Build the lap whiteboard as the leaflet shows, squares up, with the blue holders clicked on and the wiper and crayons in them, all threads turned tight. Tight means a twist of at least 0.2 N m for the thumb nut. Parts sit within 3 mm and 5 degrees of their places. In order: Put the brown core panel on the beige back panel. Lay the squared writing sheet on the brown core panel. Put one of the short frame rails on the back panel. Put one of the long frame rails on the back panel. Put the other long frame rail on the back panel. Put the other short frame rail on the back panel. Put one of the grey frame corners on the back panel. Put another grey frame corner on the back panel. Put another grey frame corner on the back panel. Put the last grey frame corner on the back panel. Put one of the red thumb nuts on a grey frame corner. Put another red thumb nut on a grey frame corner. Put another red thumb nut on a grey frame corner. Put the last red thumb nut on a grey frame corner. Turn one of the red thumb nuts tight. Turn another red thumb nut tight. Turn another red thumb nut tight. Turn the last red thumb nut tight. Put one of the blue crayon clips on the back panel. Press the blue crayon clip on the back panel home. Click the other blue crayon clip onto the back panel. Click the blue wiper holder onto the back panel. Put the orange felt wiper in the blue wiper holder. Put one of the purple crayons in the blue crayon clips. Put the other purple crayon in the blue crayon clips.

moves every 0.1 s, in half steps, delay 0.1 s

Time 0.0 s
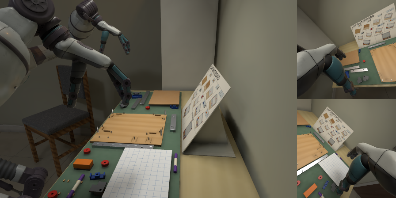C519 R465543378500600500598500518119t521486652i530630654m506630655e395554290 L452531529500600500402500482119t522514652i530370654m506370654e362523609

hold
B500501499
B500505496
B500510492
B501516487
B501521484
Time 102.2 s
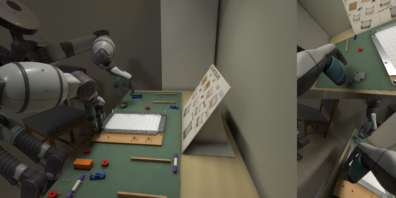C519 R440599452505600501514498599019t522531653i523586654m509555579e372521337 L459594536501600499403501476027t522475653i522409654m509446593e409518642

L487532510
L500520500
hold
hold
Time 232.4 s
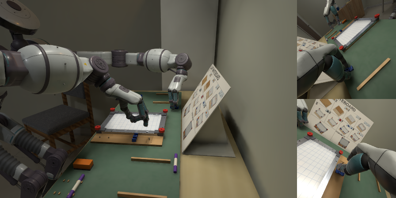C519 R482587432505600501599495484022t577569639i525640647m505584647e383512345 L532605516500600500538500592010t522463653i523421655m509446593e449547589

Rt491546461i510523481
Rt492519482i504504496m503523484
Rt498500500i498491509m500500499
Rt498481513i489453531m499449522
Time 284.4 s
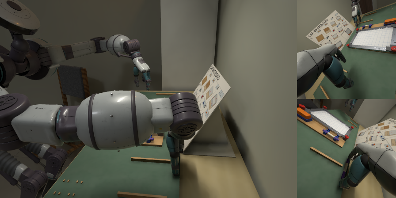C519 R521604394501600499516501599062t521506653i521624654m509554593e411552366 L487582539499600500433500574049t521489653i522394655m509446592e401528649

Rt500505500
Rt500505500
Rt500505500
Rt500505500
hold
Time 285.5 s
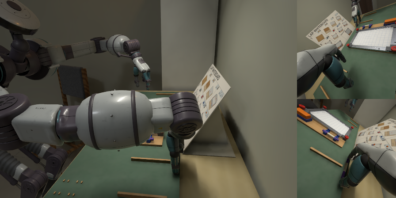C519 R521604394501600499516501599057t521509653i522621655m509553588e411552366 L487582539499600500433500574049t521489653i522394655m509446592e401528649

R500466500m500500496e501476496
R500438500502502500500i500492502m500500496
R493424507500508500500
R481430525500530500500t500509500m500500496
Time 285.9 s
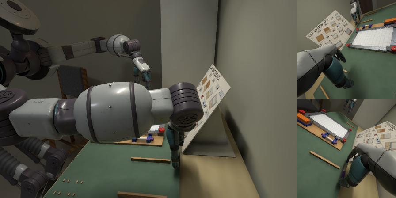C519 R520594394501600500518500598057t522510653i521621655m509554584e410546364 L488582539499600500433500574049t521489653i522394655m509446592e401528649

R466450543500550500500e431480427
R457466555500562500500m500501497e418474421
R454480559502566500500e421472430
R452496561502568500500e431476443
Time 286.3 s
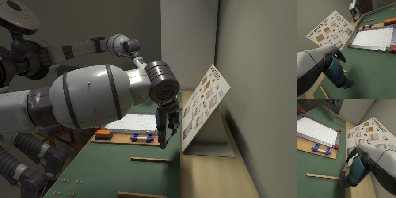C519 R513586404499600498555502584058t521510653i521621655m509555580e395541350 L487582539499600500433500574049t521489653i522394655m509446592e401529649

R456502561502566498500m500501499e439478454
R456504559502562498500e453478466
R458500557502560498500
R458500557502562500500e482498488
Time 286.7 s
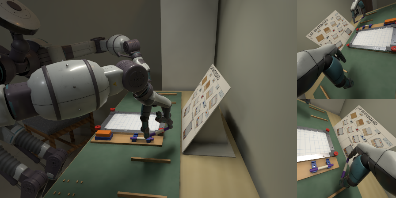C519 R504586417499600499586501551058t521510653i521621655m509556579e386536343 L488582539499600500433500574049t521489653i522394655m509446592e401529649

R456502559502564500500e496528499
R456504561500566498500e511550508
R458514559500564498500e525564521
R461540554500560500500e532562526
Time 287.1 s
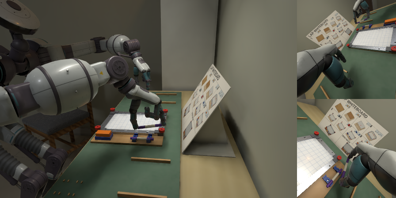C519 R495587429500600501600500508058t521510653i521621655m509556579e387545345 L487583539499600500433499574049t521489653i522394655m509446592e401529649

R470552543500548500500
R483548525498526500500
R495532509
R498518500
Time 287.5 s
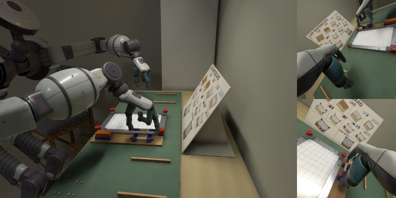C519 R491595435501600501599500486058t521510653i521621655m509556579e391551348 L488582539499600500433500574049t521489653i522394655m509446592e401529649

R500510500498500500500
R500504500
hold
hold
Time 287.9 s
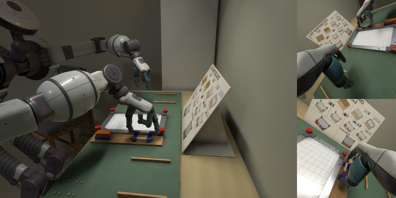C519 R491597435500600500599500486058t521510653i521621655m509556579e391552348 L488582539499600500433500574049t521489653i522394655m509446592e401529649

R498502498500502502500
R495508497501502504500
R496516499501502504500
R498522498
R500516500
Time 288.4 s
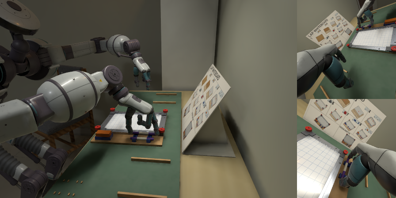C519 R490599434498600501599502485058t521510653i521621655m509556579e391553348 L487582539499600500433500574049t521489653i522394655m509446592e401529649

hold
hold
hold
Rt500505500i500496501
Rt501500500i501500500
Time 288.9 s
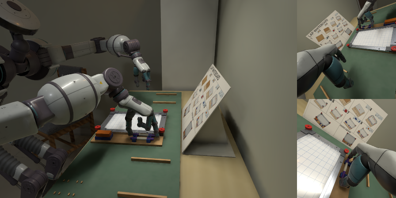C519 R490600434499600501599502485058t521510653i521622655m509556579e391553348 L487582539499600500433500574049t521489653i522394655m509446592e401529649

Rt500499500i500501500
Rt500499500
R500502500t500499500i500501500
Rt500499500
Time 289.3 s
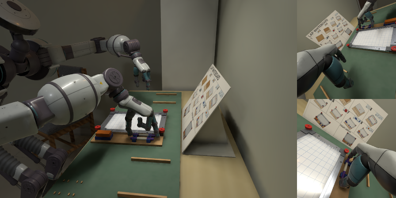C519 R490601434498600501599502485062t521508653i521624654m509556579e391553348 L488582539499600500433500574049t521489653i522394655m509446592e401529649

Rt500494500i500504499m500500501
R500498500t500489500i500505498m500499506
R500484500t500487500m500500507
R500464500t500490500m500500507
R500438500i500503499m500500507e506468501
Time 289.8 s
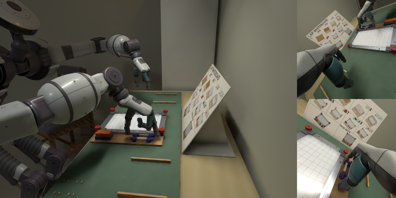C519 R490597434498600501599502484075t521495653i522624654m509555586e391552348 L488582539499600500433500574049t521489653i522394655m509446592e401529649

R497420494500498500500i500503499m500499506e499460494
R483414468500486500500i500502499m500499505e470458474
R467424438500470500500e432466451
R453450408502458500500i500501500e393478432
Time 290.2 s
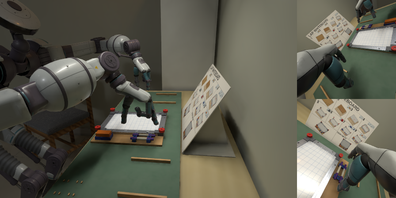C519 R487581428499600500600501495075t521493653i522622655m509554592e385544343 L488583540499600500433500574049t521489653i522394655m509446592e401529649

R442480389502450500500e371490429
R437500382502446500500i500502499e361498435
R437502384502446500500i500499500e365494446
R442502393502450500500e385492462
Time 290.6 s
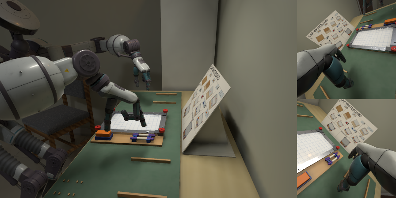C519 R474579406500600499595500530075t521493653i522623655m509554593e359543331 L487582539499600500433500574049t521489653i522394655m509446592e401529649

R451504408502456500500e407494473
R466512434502470500500e439498484
R482514460502482502500
R494510483
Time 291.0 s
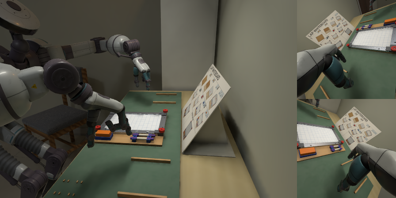C519 R467580392501600500586499551075t521493653i522623655m509554593e345542327 L487582539499600500433500574049t521489653i522394655m509446592e401529649

hold
R500500500500500500500
hold
R500502502
R508504515500508500500
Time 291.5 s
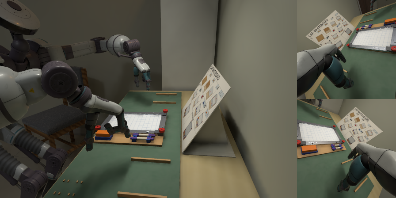C519 R467581391501600500585499552075t521493653i522623655m509554593e344542327 L487582539499600500433500574049t521489653i522394655m509446592e401529649

R519508534500516500500
R533514560500526500500
R543520579500536500500
R552522596498544500500
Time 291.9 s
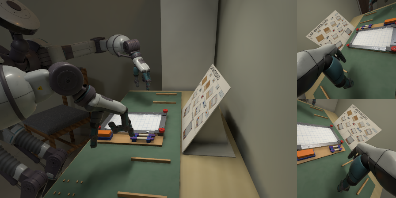C519 R471583399500600501592499540075t521493653i522623655m509554593e354544329 L487582539499600500433500574049t521489653i522394655m509446592e401528649

R557524601498548500500e609510539
R557524605498548498500
R557522603498548498500
R550522594500542498500
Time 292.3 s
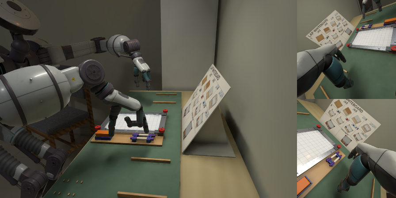C519 R483588420500600501600500508075t521493653i522623655m509554593e377547339 L488582539499600500433499574049t521489653i522394655m509446592e401529649

R543522579498536498500
R527522551498524498500
R514518528498514498500
R505512509
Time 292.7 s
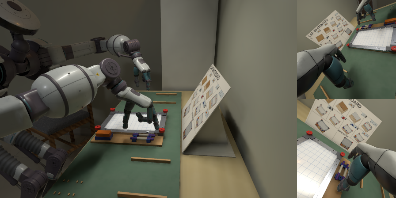C519 R490592434500600501599500486075t521493653i522623655m509554593e391551348 L488583539499600500433499574049t521489653i522394655m509446592e401529649

R503504504e505496503
R500502502
hold
hold
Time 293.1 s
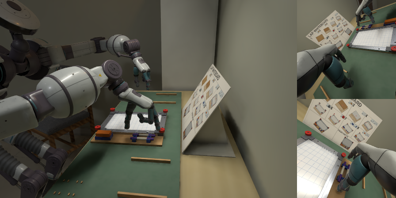C519 R491593434500600500599500485075t521493653i522623655m509554593e392550348 L487582539499600500433500574049t521489653i522394655m509446592e401528649

hold
R502508498
R502518498
R500528498
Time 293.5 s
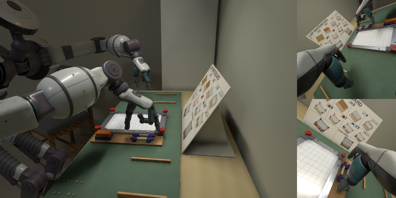C519 R491595434500600500599500485075t521493653i522623655m509554593e391551348 L487582539499600500433500574049t521489653i522394655m509446592e401528649

R500530500502500498500
R500524500
R500518500
R500510500
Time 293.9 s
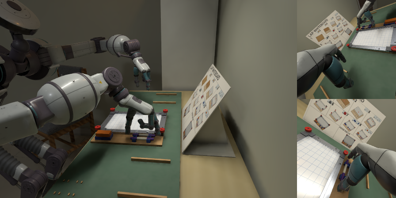C519 R491600434501600501599499485075t521493653i522623655m509554593e390554348 L487582539499600500433500574049t521489653i522394655m509446592e401528649

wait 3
Rt500504500i500496500
Rt500505500i500495500
Rt500505500
Rt500505500i500496500
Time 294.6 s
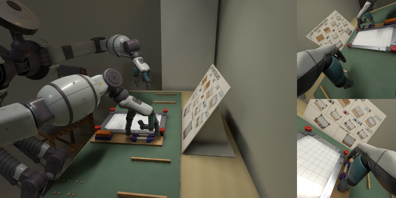C519 R491600434501600501599499485069t522497653i522618655m509554593e390554348 L487582539499600500433500574049t521489653i522394655m509446592e401528649

Rt500505500i500495500
Rt500505500
Rt499500500i499500500
Rt500503501i500497501m500500499
